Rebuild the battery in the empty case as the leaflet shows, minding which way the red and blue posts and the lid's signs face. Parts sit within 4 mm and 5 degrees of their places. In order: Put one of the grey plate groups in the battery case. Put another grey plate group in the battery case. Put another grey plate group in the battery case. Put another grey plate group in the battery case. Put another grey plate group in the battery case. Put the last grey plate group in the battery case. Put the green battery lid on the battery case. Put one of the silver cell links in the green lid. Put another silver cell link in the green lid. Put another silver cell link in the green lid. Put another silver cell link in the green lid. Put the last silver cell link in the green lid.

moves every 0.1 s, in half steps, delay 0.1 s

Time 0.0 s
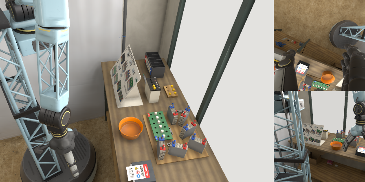C543 R443720374500600500441500581152t500408676i530590678m500590678r470590678e446542413

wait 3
R500498500e501502506
Re501502510
Re501504512
Re501504514
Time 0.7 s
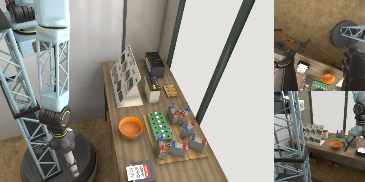C543 R443720374500600500441500581152t500408676i530590678m500590678r470590678e446542414

Re503506516
Re502506518
Re502508520
Re504510524
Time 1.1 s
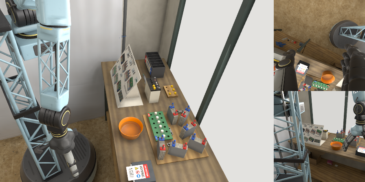C543 R443720374500600499441500581152t500408676i530590678m500590678r470590678e446543417

R500498500e504510526
Re502510526
Re501512528
Re501514530
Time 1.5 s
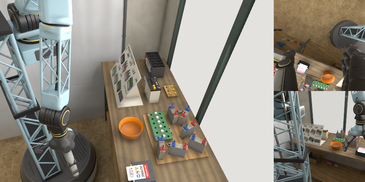C543 R443720374500600499441501581152t500408676i530590678m500590678r470590678e446545422

Re499516530
Re499516532
Re499518532
Re497518532
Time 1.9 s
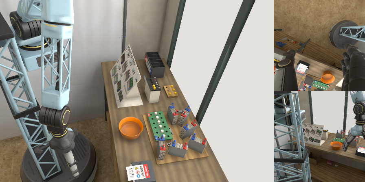C543 R443720374500600499441500581152t500408676i530590678m500590678r470590678e446548428

Re497518532
Re497518530
Re497518528
Re495518528
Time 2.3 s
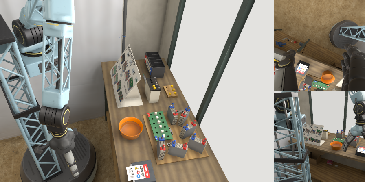C543 R443720374500600499441501581152t500408676i530590678m500590678r470590678e445552435

Re493520528
Re493520528
Re493520528
Re491522527
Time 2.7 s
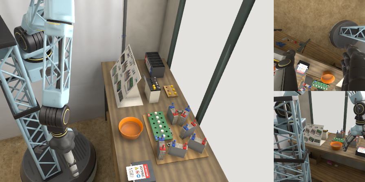C543 R443720374500600499441500581152t500408676i530590678m500590678r470590678e444556441

R500502500e491522527
Re490522525
Re490522525
Re490520523
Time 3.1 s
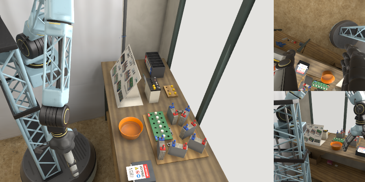C543 R443720374500600499441501581152t500408676i530590678m500590678r470590678e441560446

Re492518519
Re495514514
Re495512512
Re495510510
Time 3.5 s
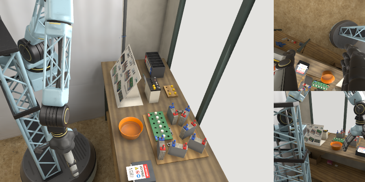C543 R443720374500600500441500581152t500408676i530590678m500590678r470590678e440564451

R500502500
Re498506504
hold
hold
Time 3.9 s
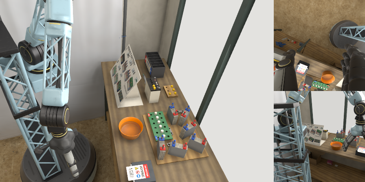C543 R443720374500600500441500581152t500408676i530590678m500590678r470590678e439565452

hold
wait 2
R502500502 B500500499
B501500497
R502500500500498500500 B502500494
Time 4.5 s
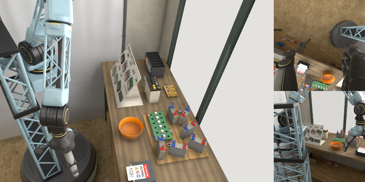C543 R443720374500600500441500581152t500408676i530590678m500590678r470590678e439566452

B502500492
R504500502500498500500 B502500490
R506500504500498500500 B503500488
R510500507500496500500 B503500486
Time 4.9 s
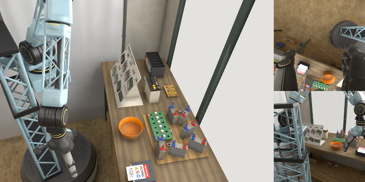C543 R441720373500600500442500581152t500408676i530590678m500590678r470590678e439566452

R512500507500496500500 B504500485
R514500507500494500500 B504500483
R516500511500494500500 B505500481
R518500512500494500500 B505500480
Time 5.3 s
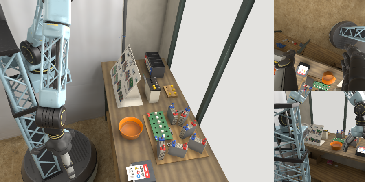C543 R440720372500600500443500582152t500408676i530590678m500590678r470590678e439565451

R520500512500494500500 B505500479
R522500512500492500500 B505500478
R524500514500492500500 B506500477
R525500515500492500500 B506500476
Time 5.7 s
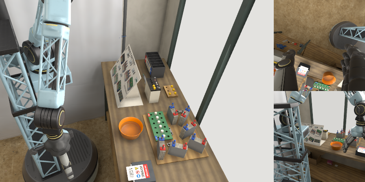C543 R438720371500600500444500583152t500408676i530590678m500590678r470590678e439565450

R527500517500490500500 B506500476
R527500516500490500500 B506500475
R527500516500490500500 B506500475
R528500517500492500500 B506500475
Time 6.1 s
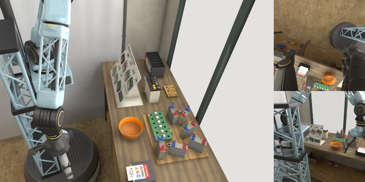C543 R438720371500600500444500583152t500408676i530590678m500590678r470590678e440565449

R528500517500490500500 B507500476
R529500516500490500500 B507500476
R529500518500490500500 B506500476
R530500517500490500500e498496511 B505500477
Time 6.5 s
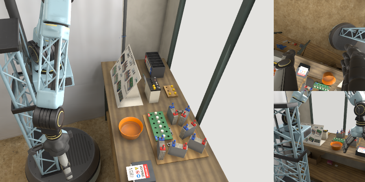C543 R438720371499600499444500583152t500408676i530590678m500590678r470590678e441564448

R527500515500492498500e498496511 B505500478
R528500516500492498500e502496510 B505500479
R528500516500492500500e505496511 B505500481
R529500516500492500500 B505500482
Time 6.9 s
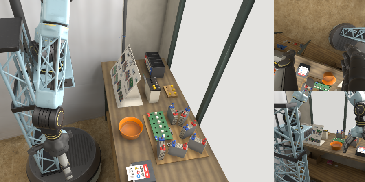C543 R438720371500600499444501583152t500408676i530590678m500590678r470590678e440563447

R524500514502492499500 B504500483
R522498513500492500500 B504500485
R522500510500494500500 B503500487
R522500512500494500500 B503500489
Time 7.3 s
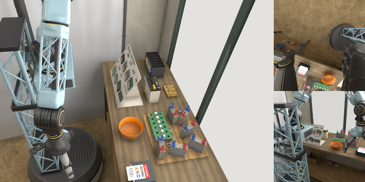C543 R439720372500600499443500582152t500408676i530590678m500590678r470590678e441563447

R518500511500494500500 B502500491
R513500508500496500500 B502500493
R513500508500496500500 B501500495
R513500506
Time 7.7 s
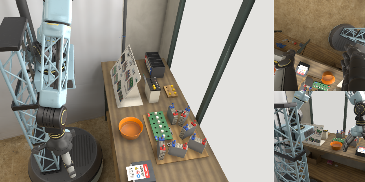C543 R440720373500600499443500582152t500408676i530590678m500590678r470590678e441562447

R510500505500498500500 B500500499
R506500504500498500500
R505500502
hold
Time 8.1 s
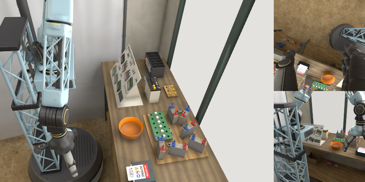C543 R442720374500600499441500581152t500408676i530590678m500590678r470590678e442562448

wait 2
Ri500501499r500501499
Ri500509496r500509496
Ri500517491r500517491
Ri500527485r500527485
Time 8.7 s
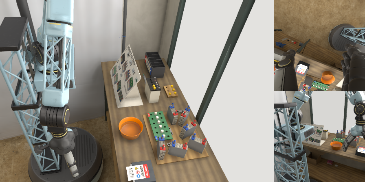C543 R442720374500600499441500581152t500408676i530592677m500590678r470592677e442562448

Ri500521487r500521487
Ri500516489r500516489
hold
Ri500509492r500509492
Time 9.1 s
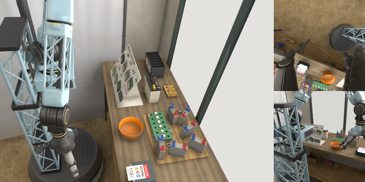C543 R442720374500600499441500581152t500407676i530617663m500590678r470617663e442562448

Ri500505496r500505496
R505500502t500503500i500504496m500498500r500504496
R518504509500502500500t500506500i500502498m500494500r500502498
R537508517500506500500t500509500m500491500
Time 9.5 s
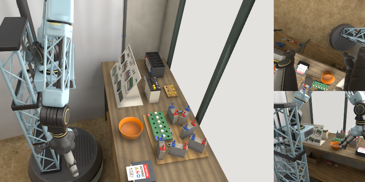C543 R443720374500600499441500581152t500408676i530624658m500590678r470624658e442562448

R565512529500510500500t500510500m500490500
R588516540500514500500t500510499m500490499
R605520549500516500500t500509499m500490499
R613522552500516500500t500507500m500490500e556516534
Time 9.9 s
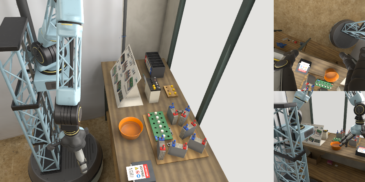C543 R455723379500600499447500585134t500420676i530625657m500577678r470625657e449563452

R617522553500516500500t500506500m500490500e557518536
R608520550500516500500t500506500m500489500
R591518543499514498500t500507500m500488500
R577516535501512497500t500508500m500495500
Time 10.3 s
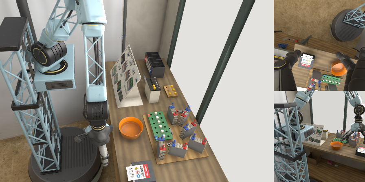C543 R479727390499600499458500591113t500428676i530625657m500564678r470625657e462567460

R570514531501510497500t500508499m500495500e546520531
R570514531500510500500t500509500m500496500e563530548
R572514532500510500500t500509500e572538564
R570514533499510498500t500501500i500499501m500493500r500499501e578548573
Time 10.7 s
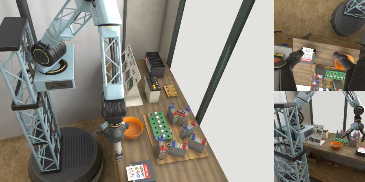C543 R495730397499600500466500594097t500436676i530625657m500557678r470625657e473572468

R567514530499510498500t500497500i500499500m500499500r500499500e580554579
R565514531500510500500t500499500i500499500r500499500e580562585
R565514531500510500500t500504500i500501499r500501499e580574591
R560512526500510500500t500509500i500499501m500489499r500499501e573580591
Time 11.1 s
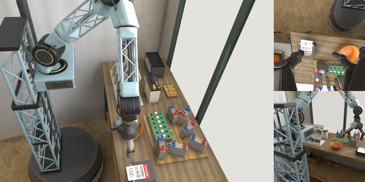C543 R509733404499600500473500596092t500438676i530623658m500553678r470623658e490584485

R547510520t500501500i500501500m500501500r500501500e556570572
R532508514499504498500t500502500e540556554
R525506511499504498500e532550544
R523506511500504500500e533554546
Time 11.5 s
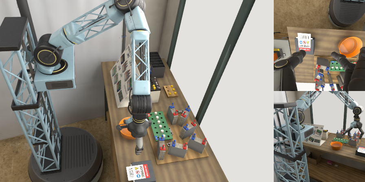C543 R520735408500600500479500598086t500442676i530625657m500552678r470625657e503599501

R525506512500504500500e533562548
R525506511500504500500e534572552
R524506509500504500500e533580554
R525506511500504500500e536600555
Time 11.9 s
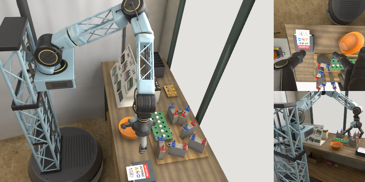C543 R525736411499600500482500598088t500443676i530625657m500554678r470625657e510612511

R523506511e535612558
R518506509499504498500e530618551
R516504505e525622542
R515504506e519620536
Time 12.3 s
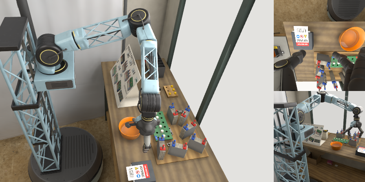C543 R530737413499600500485500599088t500443676i530625657m500554678r470625657e517634523

R510504505e512600523
R505502502e508580510
Re504562507
R500502500
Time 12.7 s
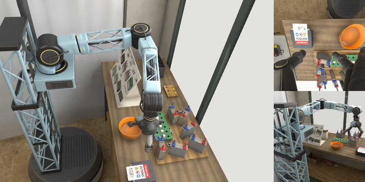C543 R533738414500600500485500599088t500443676i530625657m500554678r470625657e520656529

hold
hold
hold
hold
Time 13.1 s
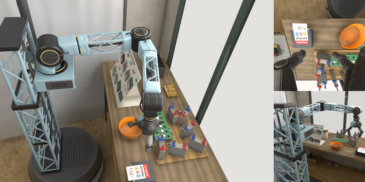C543 R533738414500600500485500599088t500443676i530625657m500554678r470625657e520660529

hold
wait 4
Re502538499
Re503566501
R503502501
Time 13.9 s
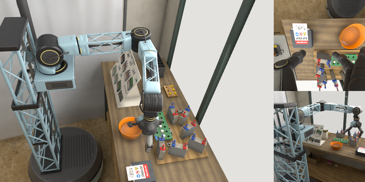C543 R533738414500600500485500599088t500443676i530625657m500554678r470625657e520662529

hold
hold
hold
R511500507500492500500e498506507
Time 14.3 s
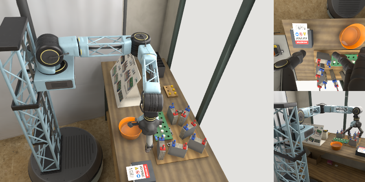C543 R533738414500600500485500599088t500443676i530625657m500554678r470625657e520668529

R524500515500482500500e499508511
R546502529500466500500e494504521
R563504542500450500500e493500528
R579506553500438500500e490502533
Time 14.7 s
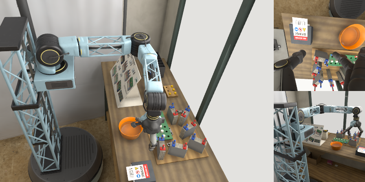C543 R538738417500600500472500596088t500443676i530625657m500554678r470625657e519669532

R590506558500432500500e490504533
R594506559502428499500e491504529
R592508560502428499500e494504519
R592506560501428497500e494500519
